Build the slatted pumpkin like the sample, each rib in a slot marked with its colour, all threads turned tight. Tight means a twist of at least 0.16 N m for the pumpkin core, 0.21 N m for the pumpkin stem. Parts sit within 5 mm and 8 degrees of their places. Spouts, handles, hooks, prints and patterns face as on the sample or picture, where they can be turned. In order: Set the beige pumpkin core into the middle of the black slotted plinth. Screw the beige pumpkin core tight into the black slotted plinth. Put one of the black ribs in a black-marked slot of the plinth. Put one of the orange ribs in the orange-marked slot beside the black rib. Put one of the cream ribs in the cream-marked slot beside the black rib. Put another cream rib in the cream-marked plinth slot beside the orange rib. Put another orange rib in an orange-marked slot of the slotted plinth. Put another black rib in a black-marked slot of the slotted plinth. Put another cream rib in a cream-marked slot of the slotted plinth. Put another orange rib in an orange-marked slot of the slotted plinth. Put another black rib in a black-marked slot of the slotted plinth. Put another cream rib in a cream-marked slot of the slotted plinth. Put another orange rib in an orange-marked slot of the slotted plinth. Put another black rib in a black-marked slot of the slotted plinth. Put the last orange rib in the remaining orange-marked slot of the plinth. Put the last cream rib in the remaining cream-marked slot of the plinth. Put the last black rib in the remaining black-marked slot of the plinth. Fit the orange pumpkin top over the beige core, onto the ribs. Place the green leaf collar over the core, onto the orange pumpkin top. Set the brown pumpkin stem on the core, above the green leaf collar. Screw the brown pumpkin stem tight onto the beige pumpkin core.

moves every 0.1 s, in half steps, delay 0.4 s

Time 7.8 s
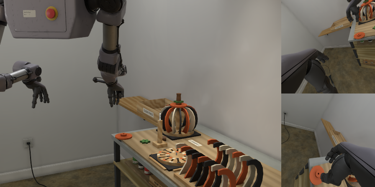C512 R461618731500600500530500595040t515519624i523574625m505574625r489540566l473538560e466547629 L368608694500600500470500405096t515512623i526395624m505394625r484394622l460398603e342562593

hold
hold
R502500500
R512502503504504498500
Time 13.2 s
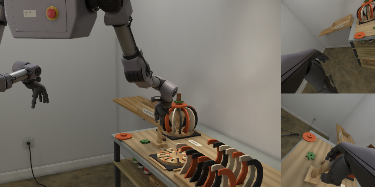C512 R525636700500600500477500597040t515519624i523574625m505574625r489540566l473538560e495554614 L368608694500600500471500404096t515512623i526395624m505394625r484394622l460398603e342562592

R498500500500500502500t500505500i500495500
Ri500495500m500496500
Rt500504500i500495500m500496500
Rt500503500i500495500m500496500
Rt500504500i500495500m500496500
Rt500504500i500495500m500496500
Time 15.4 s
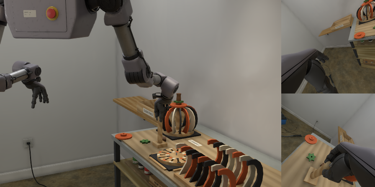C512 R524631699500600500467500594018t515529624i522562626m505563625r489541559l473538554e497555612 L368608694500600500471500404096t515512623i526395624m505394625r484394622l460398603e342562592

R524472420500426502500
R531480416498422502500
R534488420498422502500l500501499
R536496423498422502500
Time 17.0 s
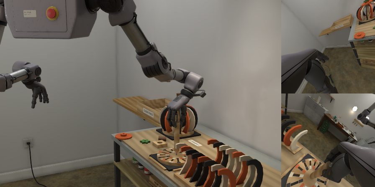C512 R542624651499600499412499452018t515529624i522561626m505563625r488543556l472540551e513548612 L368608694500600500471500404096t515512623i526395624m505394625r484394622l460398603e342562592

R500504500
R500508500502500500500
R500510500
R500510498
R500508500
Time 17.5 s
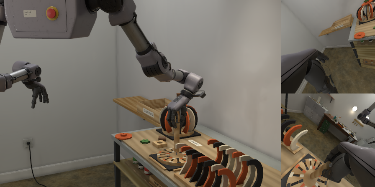C512 R542625651499600499412499452018t515529624i522561626m505563625r488543556l472540551e513548612 L368608694500600500471500404096t515512623i526395624m505394625r484394622l460398603e342562592

R500508500
R500508500
R500510500
R500510500
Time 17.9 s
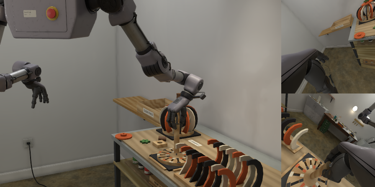C512 R542627651499600500412499452018t515529624i522561626m505563625r488543556l472540551e513547613 L368608694500600500471500404096t515512623i526395624m505394625r484394622l460398603e342562592

R500506500
R500504500
hold
R500500500
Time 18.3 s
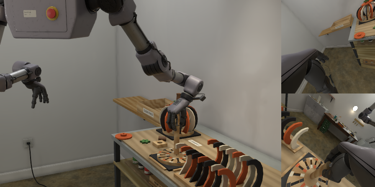C512 R542629651499600500412499452018t515529624i522561626m505563625r488543556l472540551e513546615 L368608694500600500471500404096t515512623i526395624m505394625r484394622l460398603e342562592

hold
Rt503519494
hold
hold
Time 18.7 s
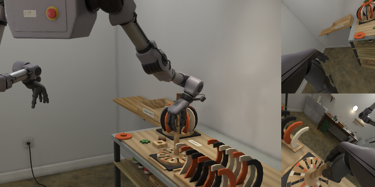C512 R542629651499600500412499452018t515530624i522561625m505563625r488543556l472540551e513545616 L368608694500600500471500404096t515512623i526395624m505394625r484394622l460398603e342562592

hold
R498500500500518502500
R496498500500540502500t503517495i499491497m500492497
R496498500500566502500t502516496
R496498500500588502500t502515496i499492497m500493497
R496498500500606502500t502514496
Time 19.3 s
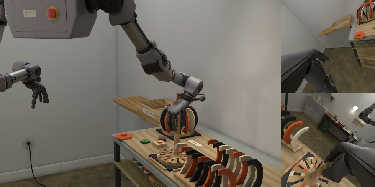C512 R542629651499600500412499452018t515529624i522561625m505563625r488543556l472540551e513546616 L368608694500600500471500404096t515512623i526395624m505394625r484394622l460398603e342562592

R496498500502614502500
R496498502502622502500m500494497
R498498502504622502500t502514496i499493498
R498498502504622502500
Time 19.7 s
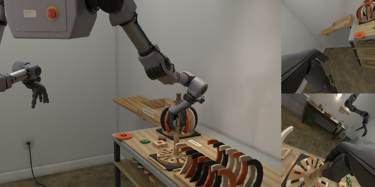C512 R542629651498600500400498492018t516529624i522561625m505563625r488543556l472540551e517550603 L368608694500600500471500404096t515512623i526395624m505394625r484394622l460398603e342562592

R498498504504622500500t502513497m500494498
R500498504504618500500
R500498504502614498500
R500498504502614498500
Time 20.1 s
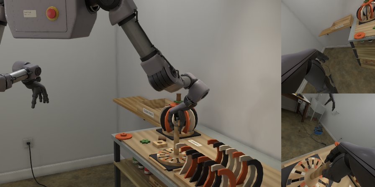C512 R541629651499600501426499567018t515529624i522561625m505563625r488543556l472540551e519555575 L368608694500600500471500404096t515512623i526395624m505394625r484394622l460398603e342562592

R500500504500612498500
R500500504500614498500
R502500504500614496500
R502500502498616496500
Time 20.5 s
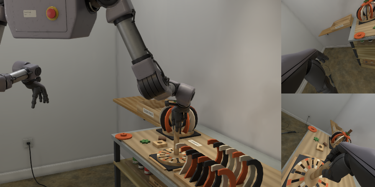C512 R541629652499600502500498600019t516529624i522562626m505563625r488543556l472540551e507559558 L368608694500600500471500404096t515512623i526395624m505394625r484394622l460398603e342562592

R502500502498622498500
R502500502498624498500
R502500500498620498500
R502500500496622498500
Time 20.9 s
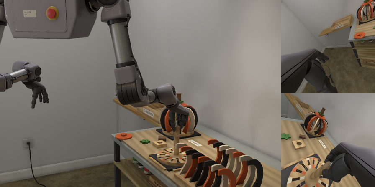C512 R541629652500600502570498571019t516529625i522562626m505563625r488543556l472540551e488565562 L368608694500600500471500404096t515512623i526395624m505394625r484394622l460398603e342562592

R502498498496624500500
R502498498496622500500
R502500498498622500500
R502500498498616502500
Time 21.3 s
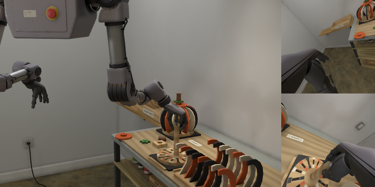C512 R542629652501600501600499494019t516529625i522562626m505563625r488543556l472540551e480566581 L368608694500600500471500404096t515512623i526395624m505394625r484394622l460398603e342562592

R502500498498610502500
R500500498498592502500
R500500498498568502500
R500500498500544502500
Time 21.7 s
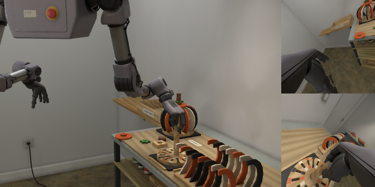C512 R542629652501600499561499421018t516529625i522562625m505563625r488543556l472540551e487561604 L368608694500600500471500404096t515512623i526395624m505394625r484394622l460398603e342562592

R500500500500522500500
hold
hold
hold
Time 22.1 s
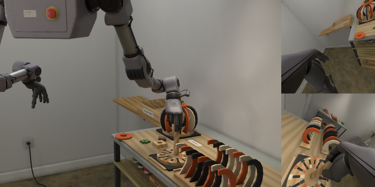C512 R543629652500600499501499400018t515529625i522562625m505563625r488543556l472540551e497552618 L368608694500600500471500404096t515512623i526395624m505394625r484394622l460398603e342562592

R500502500500482502500t500506499i500496499m500497499
R498504500500460500500t499500500i500499500m500499500
R496504502500436500500t500499500i500501500m500501500
R494502502500416500500
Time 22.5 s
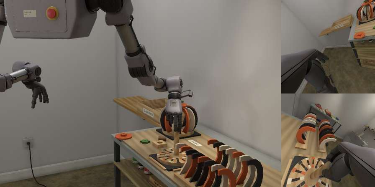C512 R543629652500600499491499400018t515529625i522562625m505563625r488543556l472540551e499550619 L368608694500600500471500404096t515512623i526395624m505394625r484394622l460398603e342562592

R494502502500398500500t500499500i500501500m500501500
R494500500502388500500i500501500m500501500
R496500500502384500500t500495500i500504500m500505500
R496500498502380498500i501508499m500506500r500498505l500499504
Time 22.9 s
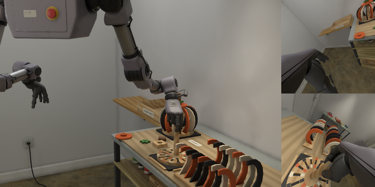C512 R542629652500600499523499403022t515527625i522563626m505564625r488543556l472540551e495554615 L368608694500600500471500404096t515512623i526395624m505394625r484394622l460398603e342562592

R498500500502382498500i501507499r500499505
R500500498502382498500i500503500r500499505l500499504
R502498500502382498500r500499506l500499504
R500500498502380498500l500499504
